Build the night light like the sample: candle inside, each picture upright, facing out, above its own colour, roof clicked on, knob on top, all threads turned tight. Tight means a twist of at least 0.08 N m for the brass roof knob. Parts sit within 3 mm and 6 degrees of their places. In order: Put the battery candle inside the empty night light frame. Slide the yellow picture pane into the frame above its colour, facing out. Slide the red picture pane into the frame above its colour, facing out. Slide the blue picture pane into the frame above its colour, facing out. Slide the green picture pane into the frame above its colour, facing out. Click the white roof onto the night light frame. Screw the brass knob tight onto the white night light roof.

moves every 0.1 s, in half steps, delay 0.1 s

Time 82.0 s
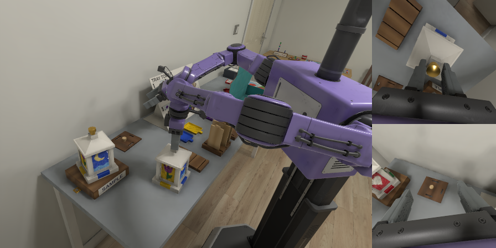C532 R470619482422562499499500600090e575568537 L506629418500600500494500400033e546553348

L500500500500362500500
L500500500500358500500
L500500500500358500500
L500500500500358500500
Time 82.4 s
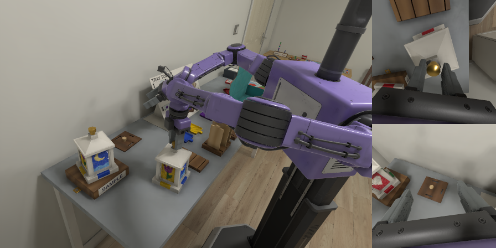C532 R470619482422562499499500600090e575568537 L506629418500600500564500424033e546554347

L500500500500358500500
L500498500500358500500
L500498500500360500500
L500500500500360500500
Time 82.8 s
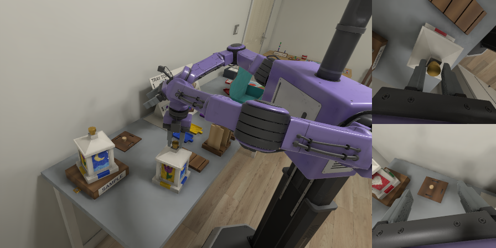C532 R470619482422562499499500600090e575568537 L506629418500600500600500497033e546556347

L502500500500358500500
L500500500500358500500
L500500500500358500500
L500500500500358500500
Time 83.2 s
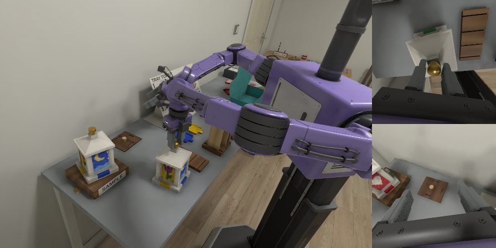C532 R470619482422562499499500600090e575568537 L506629419500600501569499572033e546557346

L502500500500358500500
L500498500500358500500
L500500498500360500500
L500500498500360500500e498508500
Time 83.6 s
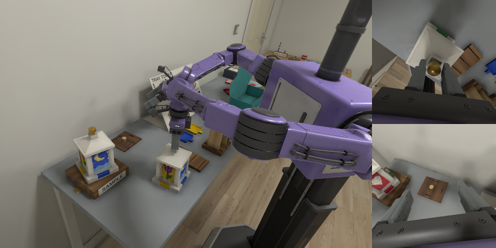C532 R470619482422562499499500600090e575568537 L506629419500600501493499600033e546560345

L500500500500358500500
L500500500500358500500
L500500500500366500500
L500500498500404500500
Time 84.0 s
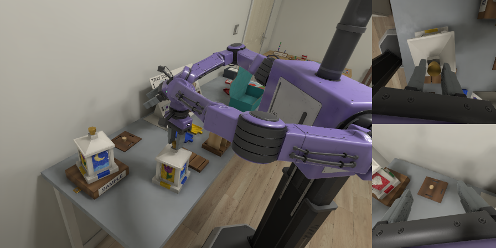C532 R470619482422562499499500600090e574567537 L506629419499600500421499562033e545561345

hold
hold
L500500500500498500467
hold
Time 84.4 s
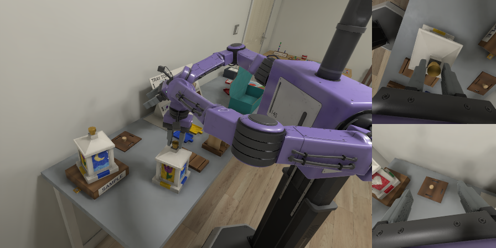C532 R470619482422562499499500600090e574567537 L506629418499600500403499524033e545563344

hold
hold
L502500500500508500500
L502500500500546500500
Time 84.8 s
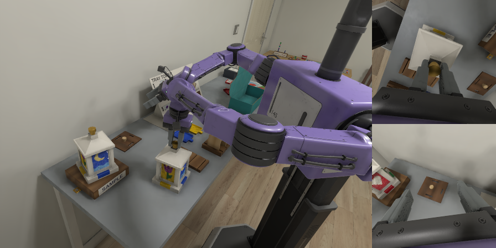C532 R470619482422562499499500600090e574567537 L506629418499600500403499524025e545563345

L502500500500592500500
L502502500500626500500
L502502500498638500500
L502502500498640500500
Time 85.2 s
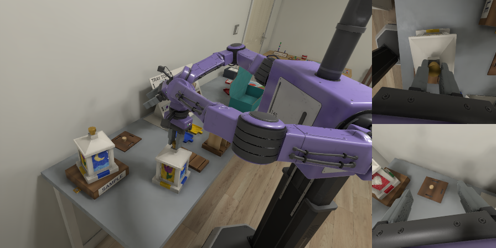C532 R470619482422562499499500600090e574567537 L506629418499600501428499569025e545561345

L502502500498642500500
L502502500500642500500
L502502500500642500500
L502502498500642500500
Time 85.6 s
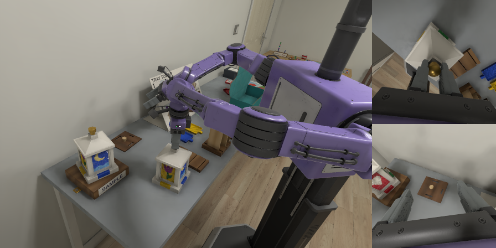C532 R470619482422562499499500600090e574567537 L506629419500600501503499600025e546559346

L502502498498642500500
L502502498498642500500
L502502498498642500500
L502502498500642500500
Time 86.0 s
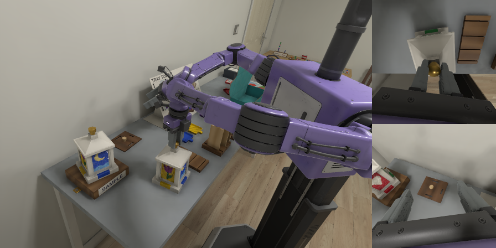C532 R470619482422562499499500600090e574567537 L506629419500600501576500565025e546557346

L502502498500642500500
L502502496500640500500
L502502496500640502500
L500502496500642502500
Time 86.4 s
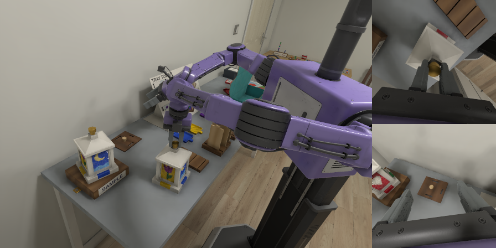C532 R470619482422562499499500600090e574567537 L506629419500600500599500487025e546555347

L500502496500642500500
L498502498500642500500
L500502498500642500500
L500502498500642502500
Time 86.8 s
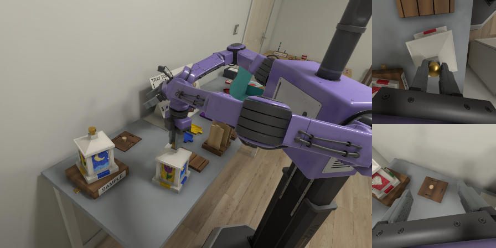C532 R470619482422562499499500600090e574567537 L506629419501600500557500418025e546554348

L500502498500634502500
L500502498500596500500
hold
L500502498500516500500
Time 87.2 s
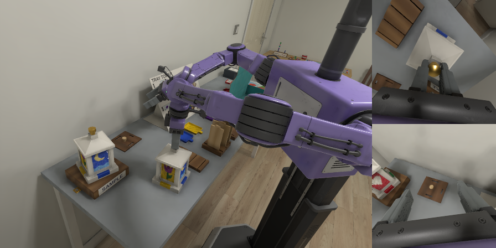C532 R470619482422562499499500600090e574567537 L506629419500600500490500401025e546553348

hold
hold
L500502498500498500510
L500502498500498500508
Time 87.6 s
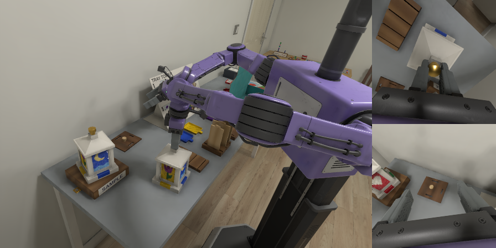C532 R470619482422562499499500600090e574567537 L506629418500600500486500401025e546552348

hold
hold
L500500502500492500500
L500498502500454500500
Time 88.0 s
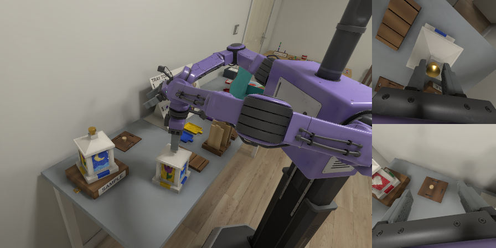C532 R470619482422562499499500600090e574567537 L506630418500600500487500401033e546553348

L500500500500410500500
L500498500500376500500
L500500498500364500500
L500500500500362500500
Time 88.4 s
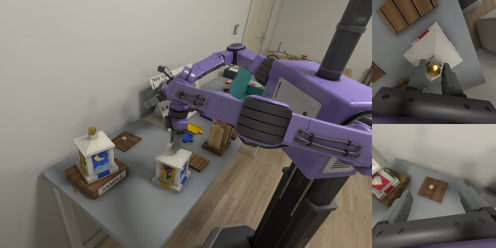C532 R470619482422562499499500600090e574567537 L506630418500600500537499407033e546553348

L500500500500360500500
L500500500500360500500
L500500500500360500500
L500500498500360500500
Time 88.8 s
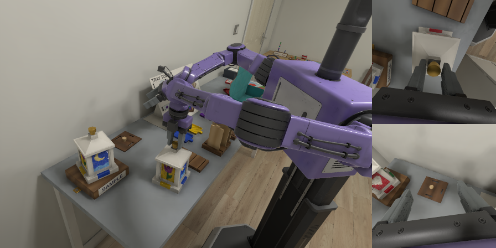C532 R470619482422562499499500600090e574567537 L506630418501600500593499464033e546555348

L500498500500360500500
L500498500500360500500
L502500500500360500500
L500500500500360500500
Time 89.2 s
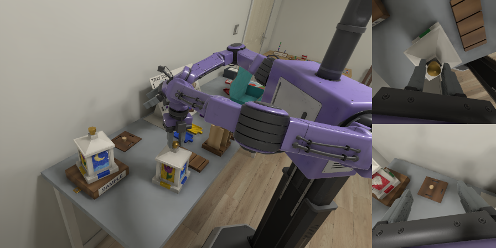C532 R470619482422562499499500600090e574567537 L506629419501600500589499545033e546556347

L500500500500360500500
L500500500500360500500
L500500498498362500500
L502500500498362500500
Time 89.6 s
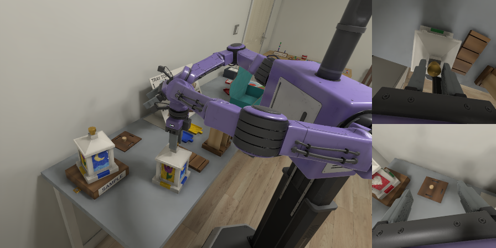C532 R470619482422562499499500600090e574567537 L506630418500600501528499596033e546558346

L500498500500360500500
L502500500500360500500
L500500498500360500500
L500500498500360500500
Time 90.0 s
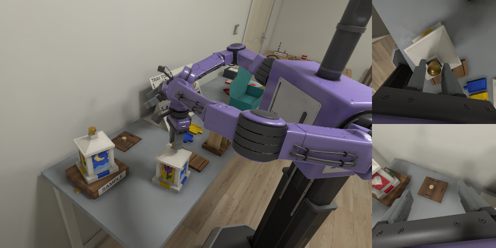C532 R470619482422562499499500600090e574567537 L506629419500600501449499586033e545560345

L500500498500368500500
L500500500500406500500
L500498500500450500500
hold
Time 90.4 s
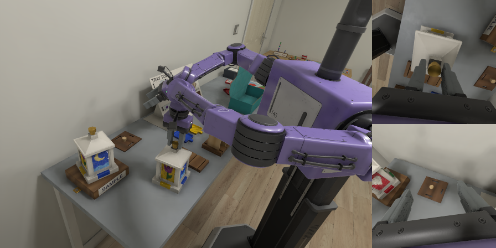C532 R470619482422562499499500600090e574567537 L506629418499600500406499533033e545563344

L500500500500498500467
hold
hold
hold
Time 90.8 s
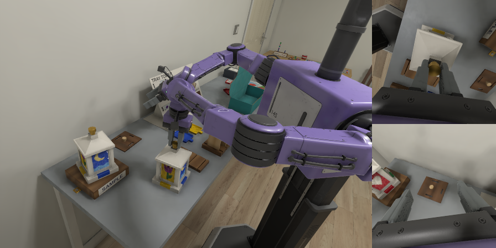C532 R470619482422562499499500600090e574567537 L506629418499600500405499530025e545563345

L502500500500508500500
L502502500500546500500
L502502500500590500500
L502502500500624500500
L502504500498636500500
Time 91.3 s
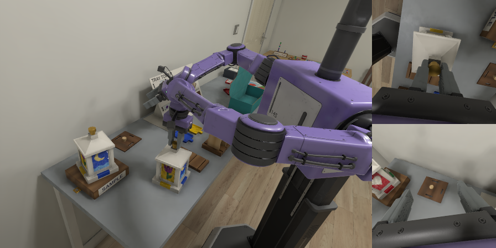C532 R470619482422562499499500600090e574567537 L506629418499600500413499550025e545562345

L502504500500640500500
L502504500500640500500
L502506498500640500500
L502506498500640500500
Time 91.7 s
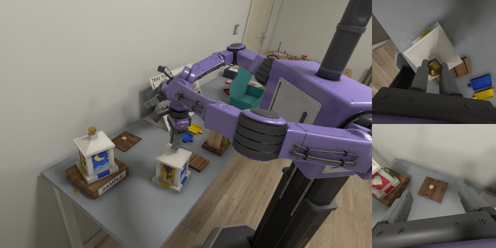C532 R470619482422562499499500600090e574567537 L506629418500600501476499597025e545560345

L502506498500642500500
L502506498500642500500
L502506498500642500500
L502506498500640500500
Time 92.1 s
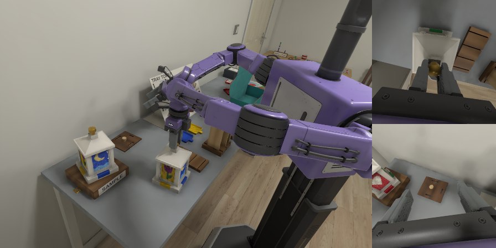C532 R470619482422562499499500600090e574567537 L506629419500600500555500584025e546557346

L502506498500640500500
L502506498500640500500
L502506498500642500500
L502506498500642500500
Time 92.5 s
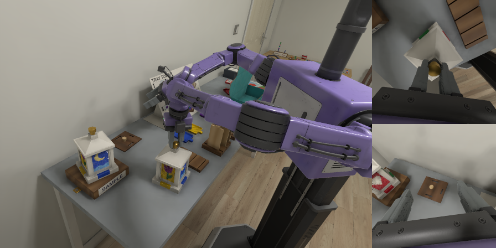C532 R470619482422562499499500600090e574567537 L506629419500600500599500517025e546556347

L500508498500642500500
L500508498500640500500
L500506498500640500500
L500506498500640500500
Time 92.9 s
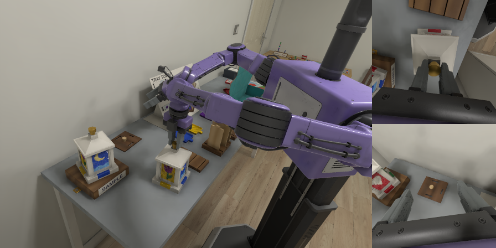C532 R470618482422562499499500600090e574567537 L506629419500600500579500439025e546554348

L500506498500642500500
L500506498500634500500
L500506498500596500500
L500506498500552500500
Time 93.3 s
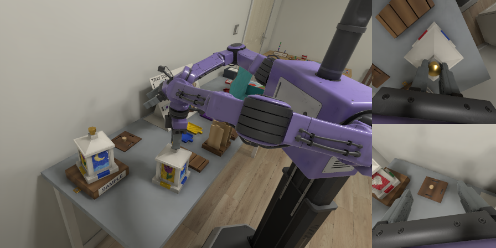C532 R470618482422562499499500600090e574567537 L506629419500600500510500400025e546553348

hold
hold
hold
L500506498500502500521
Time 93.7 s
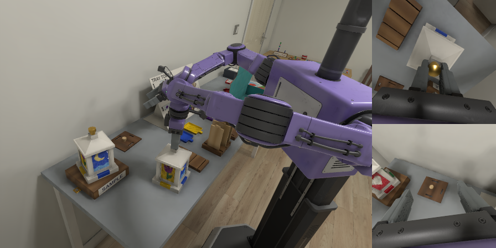C532 R470619482422562499499500600090e574567537 L506630419500600500488500401025e546553348

hold
hold
L500500500
L500496500
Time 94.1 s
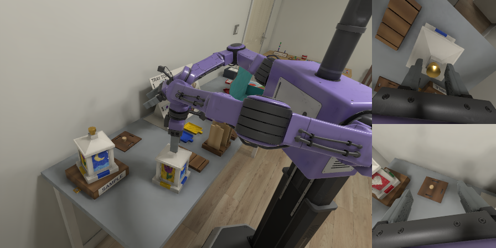C532 R470619481422562499499500600090e574567537 L506630418500600500487500401046e546553348

L502482500
L502466500500500500540
L506446500500490496540
L514434498498478490540
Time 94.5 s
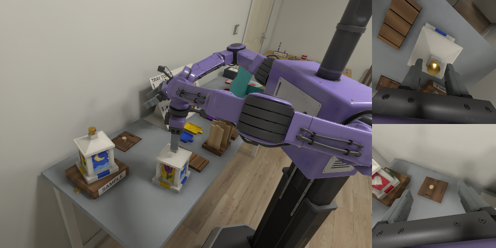C532 R470619482422562499499500600090e574567537 L506627418500600500487500401060e546552348

L524432496500456478515
L536438492502438470500
L546444489506424464500
L552450485511416462500
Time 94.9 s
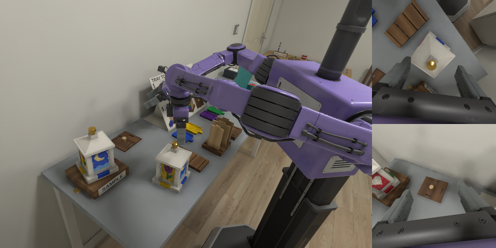C532 R470619482422562499499500600090e574567537 L511616418512599502514501401090e547548346

L558456481515414460500
L560464477521412462500e511520392
L558474473524414466500
L554482469526416470500
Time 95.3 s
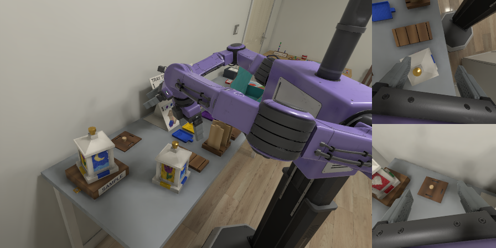C532 R470619482422562499499500600090e574567537 L520609415527594522561501421090e548549334

L548492471526426476500
L540498471524438482500
L534502474518458488500
L526504478512474492500
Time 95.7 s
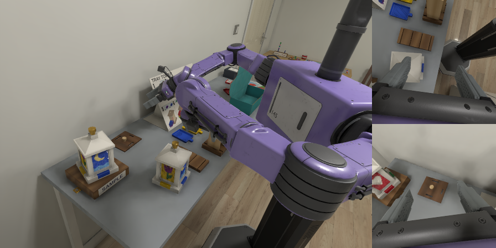C532 R470618481422562499499500600090e575567537 L528607409524585547588500453090e554556312

L516504488506488496500
L508504494
hold
hold
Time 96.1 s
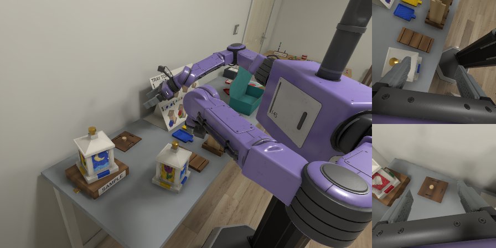C532 R470619482422562499499500600090e574567537 L531608407522582552592500461090e558559305

L500500500
hold
hold
hold
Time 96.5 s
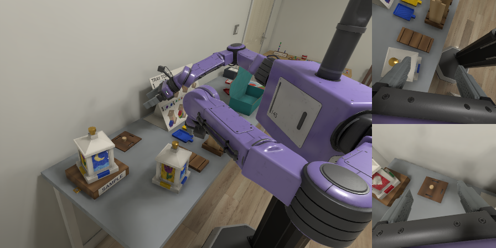C532 R470619482422562499499500600090e574567537 L531608407522582552592500461090e558559305

hold
hold
hold
hold
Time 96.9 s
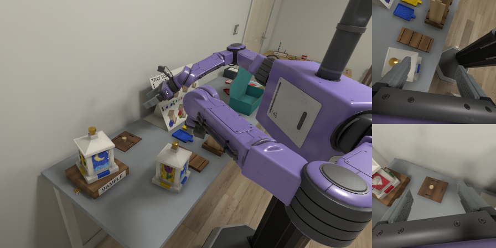C532 R470619482422562499499500600090e574567537 L531608407522582552592500461090e558559305

done
